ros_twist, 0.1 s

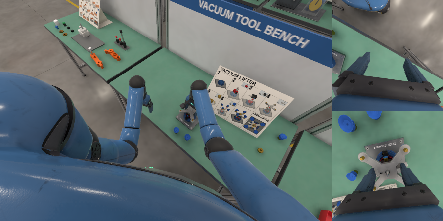R 576 58 95, 0 0 -100, 36 93 0, 70. L 460 336 120, 0 0 -100, 0 100 0, 94. Base. Camera 93 27 851, 47 20 -86, 39 -92 0

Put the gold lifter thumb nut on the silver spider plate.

right_twist: {linear: {x: -0.003, y: -0.002, z: 0.037}, angular: {x: 0.00, y: 0.00, z: 0.00}}
right_gripper: {position: 0.070}
left_twist: {linear: {x: 0.000, y: 0.000, z: 0.000}, angular: {x: 0.00, y: 0.00, z: 0.00}}
left_gripper: {position: 0.094}
cmd_vel: {linear: {x: 0.000, y: 0.000}, angular: {z: 0.00}}
